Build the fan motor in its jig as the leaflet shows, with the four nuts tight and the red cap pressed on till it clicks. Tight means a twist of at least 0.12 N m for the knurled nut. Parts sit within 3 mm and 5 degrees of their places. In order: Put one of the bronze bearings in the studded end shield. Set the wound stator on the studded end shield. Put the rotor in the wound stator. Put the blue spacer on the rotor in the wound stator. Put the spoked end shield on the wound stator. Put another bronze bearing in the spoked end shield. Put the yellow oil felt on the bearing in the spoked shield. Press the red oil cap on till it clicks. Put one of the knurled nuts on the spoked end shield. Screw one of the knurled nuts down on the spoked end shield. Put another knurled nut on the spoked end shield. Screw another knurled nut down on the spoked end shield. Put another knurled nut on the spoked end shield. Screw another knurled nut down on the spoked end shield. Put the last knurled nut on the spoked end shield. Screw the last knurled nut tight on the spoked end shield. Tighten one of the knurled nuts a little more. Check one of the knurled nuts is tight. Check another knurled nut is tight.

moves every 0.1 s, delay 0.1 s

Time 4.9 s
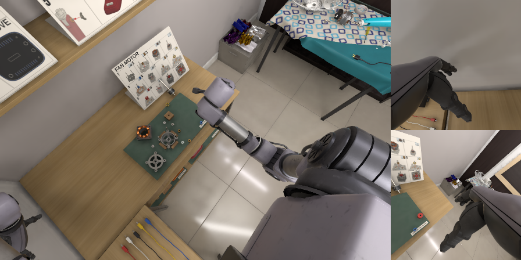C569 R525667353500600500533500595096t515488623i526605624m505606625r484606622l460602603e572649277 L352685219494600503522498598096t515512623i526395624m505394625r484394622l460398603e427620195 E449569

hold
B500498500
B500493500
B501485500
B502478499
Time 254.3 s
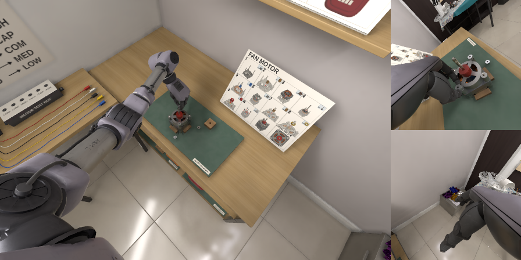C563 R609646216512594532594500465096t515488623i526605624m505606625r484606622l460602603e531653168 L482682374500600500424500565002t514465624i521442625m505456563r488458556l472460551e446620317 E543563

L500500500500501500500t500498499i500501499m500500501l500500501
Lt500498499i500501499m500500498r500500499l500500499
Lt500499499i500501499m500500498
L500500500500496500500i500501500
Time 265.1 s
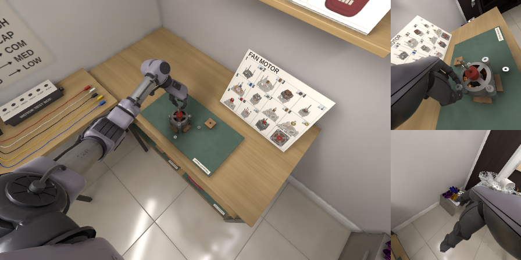C563 R609646216511594532594500465096t515488623i526605624m505606625r484606622l460602603e532653168 L482682375499600500400499504007t514469623i522438625m505456563r488459556l473461551e426631306 E543563

L500500500501452499500t500501500i500499500m500501505r500501504l500501504
L499499500501452499500t500501501i500499500m500500506r500501505l500501505
L499499499501451499500t501501501i500499500m500500506r500501506l500501505
L500500499501451499500t501501501m500500506r500500505l500500504
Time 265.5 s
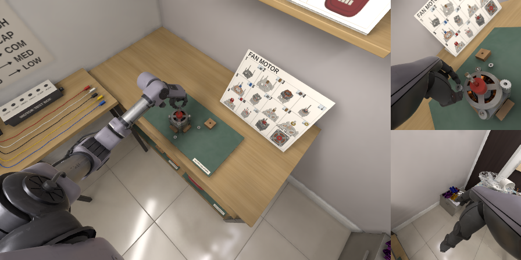C563 R609646216511594532594500465096t515488623i526605624m505606625r484606622l460602603e532653168 L481682375499600499423499436009t514471624i522437625m505456569r489460562l473462556e419639293 E543563

L501500499501455499500t501499500m500500505r500500505l500500503
L501499500501472500500t500495500i499503500r500500503
hold
L499500501501500501500i500504500
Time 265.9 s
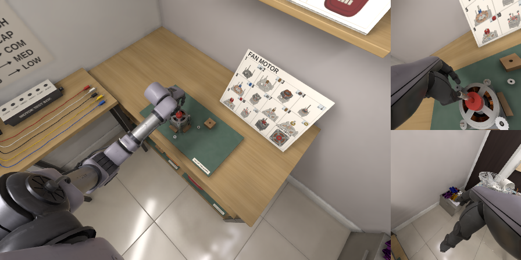C563 R609646216512594532594500465096t515488623i526605624m505606625r484606622l460602603e531653168 L481682374501600499456500410006t515468625i522439625m505456574r489460566l473462559e425644286 E543563

L500500501501505501500t501497499i500501500r500500499
L501500501500521500500t501492497i500505498m500500498r500500498l500500499
L501500501500538500500t501487496i499510496m500500497r500500497l500500497
L500500502500547500500t501485495i499511495m500500497r500500497
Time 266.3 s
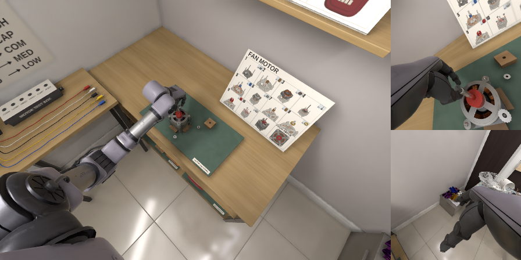C563 R609646215512594532594500465096t515488623i526605624m505606625r484606622l460602603e531653168 L481682374500600499437499422003t515467624i522441625m505456573r489460565l473462559e423643288 E543563

L501499502500548499500i499512496m500500497r500500497
L501499502500549499500t501487496m500500497r500500497l500500498
L501499503500547499500i499508497m500500497r500500497l500500498
L502498503500548499500i499509496m500500497r500500497l500500498
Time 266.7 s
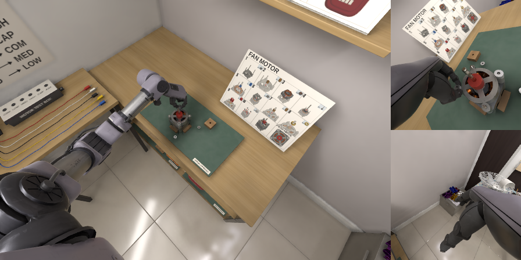C563 R609646215512594532594500465096t515488623i526605624m505606625r484606622l460602603e531653168 L482683374499600500400499491000t515464623i521444624m505456569r489460560l473462555e422632303 E543563

L502499502500548500500m500500497r500499497l500499498
L502499502500549500500t501487496m500500497l500499498
L502499502500546500500
L503498500499529500500m500500497r500499498l500499498
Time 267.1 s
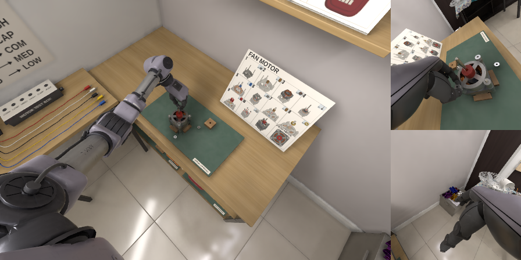C563 R609646216512594532594500465096t515488623i526605624m505606625r484606622l460602603e531653168 L482683375500600501419500558000t515462623i521443624m505456565r488459558l473461553e443622316 E543563

L503498499499510500500
hold
Lt502489496i499509497m500499499r500499499l500499499
Lt502492497i499507498r500499500
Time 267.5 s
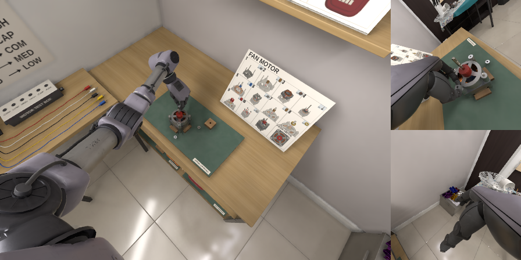C563 R609646216512594532594500465096t515488623i526605624m505606625r484606622l460602603e531653168 L482682375500600500424500565000t514464624i521443624m505456563r488458556l472460551e447620317 E543563

L501499500500501500500t501497499i500503499
Lt500499500i500501500m500501501r500501500l500501501
Lt500499500i500500499r500501500
L501500501500496500500t500499499i500500499
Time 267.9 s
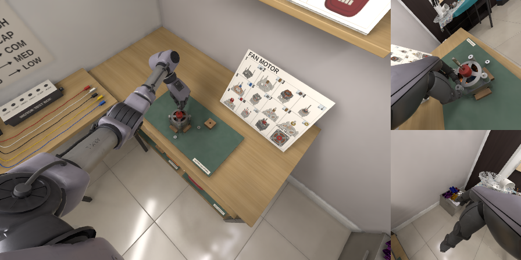C563 R609646216512594532594500465096t515488623i526605624m505606625r484606622l460602603e531653168 L482682374500600500425500566004t514467624i522441625m505456563r488458556l472461551e447620317 E543563

L500501502500479501500i500500499
L499501501500461501500t500500499i500498499
L497500499500453500500t500501500i500499500
L498500499500451499500t501501500i500499500
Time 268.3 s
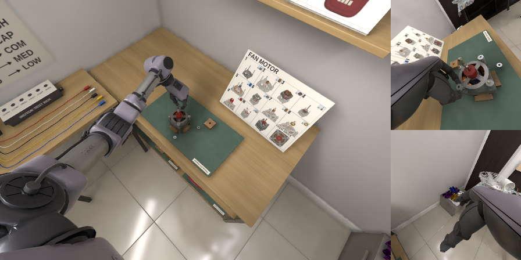C563 R609646216511594532594500465096t515488623i526605624m505606625r484606622l460602603e532653168 L482682375498600500403498523005t513467624i522439624m505456563r488458556l472461552e431629309 E543563

L499500500501451498500
L499500500501451499500
L499500499501452499500i500501500
L500500499501452499500t500501500m500500501r500500501
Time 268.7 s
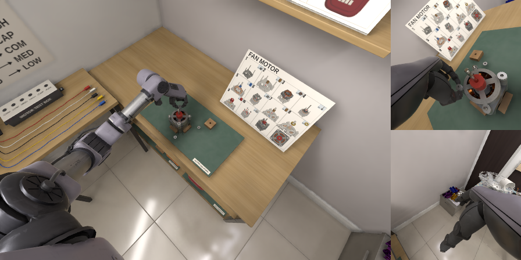C563 R609646216511594532594500465096t515488623i526605624m505606625r484606622l460602603e532653168 L481682375499600499412499453005t514468624i522439624m505456563r488458556l472461552e418636296 E543563

L500500499501451499500i500502500
L500500499501455500500t501500501i500497502m500500511r500502510l500502508
L500500500501472500500t501497501i500500502
Lt501499501i500500501
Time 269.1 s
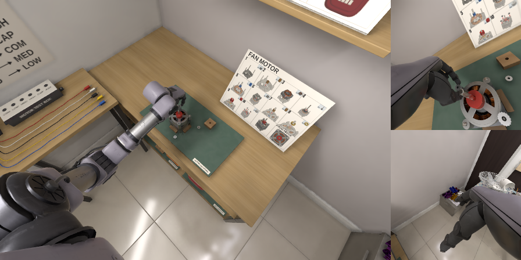C563 R609646215512594532594500465096t515488623i526605624m505606625r484606622l460602603e531653168 L481682374501600500455500411006t515468625i522437626m505457572r489460564l473463558e425644286 E543563

Lt501494498i500507498m500500501r500499501l500500501
L499500501500505501500t500498500i500502500m500500501r500499501
L500500500500522501500t500499500i500501500m500500501
L501500501500538500500r500500501
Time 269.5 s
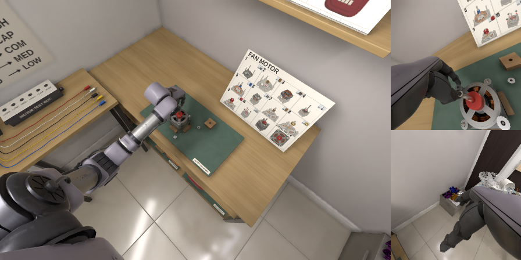C563 R609646215512594532594500465096t515488623i526605624m505606625r484606622l460602603e531653168 L481682375500600500450500414003t515466624i522441626m505457574r489460566l473463559e424644286 E543563

L500500501500546500500m500500499l500500501
L500500501500548500500m500500499
L501500501500548500500
L501499501499549499500
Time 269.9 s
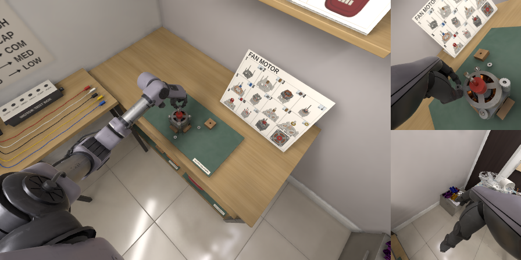C563 R609646216512594532594500465096t515488623i526605624m505606625r484606622l460602603e531653168 L482682375499600501403499474004t515467625i522440626m505457574r489460566l473463560e420634300 E543563

L501499500499548499500
L501499500500549500500t499498499
L501500500500547500500i500503499
L501500498499545500500
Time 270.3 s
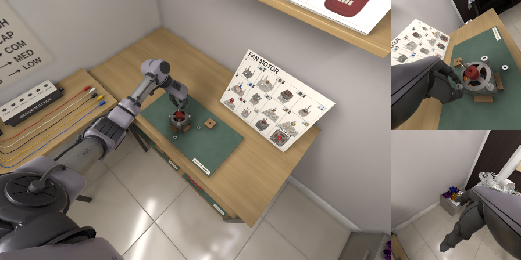C563 R609646216512594532594500465096t515488623i526605624m505606625r484606622l460602603e531653168 L482682376501600502410500544003t515466624i522439626m505457574r489460566l473463560e437625313 E543563

L500500496498528501500
L499500497499511501500t501500500
hold
Li500503499
